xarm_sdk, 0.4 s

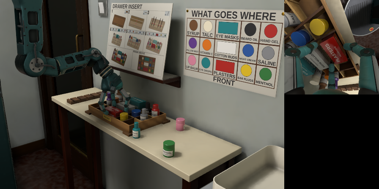R 371 25 880, 12 3 -99, -69 72 -6, 82, tips 0 -52 153, 39 23 152, -44 25 152. Base. Camera -54 -1131 1335, 41 86 -31, 90 -44 -1
arm.set_servo_cartesian([370.7, 25.3, 879.9, -176.6, 5.9, -136.0])
arm.set_gripper_position(471)
arm.move_thumb(0.0, -51.8, 152.6)
arm.move_index(39.2, 22.6, 151.8)
arm.move_middle(-43.9, 25.4, 152.5)
base.move(0.0, 0.0, 0.0)

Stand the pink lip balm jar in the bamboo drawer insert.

arm.set_servo_cartesian([369.6, 25.1, 886.2, -176.6, 5.9, -136.0])
arm.set_gripper_position(503)
arm.move_thumb(0.0, -51.9, 152.5)
arm.move_index(45.2, 26.0, 152.7)
arm.move_middle(-45.1, 26.4, 152.4)
base.move(-0.1, 0.0, 0.0)
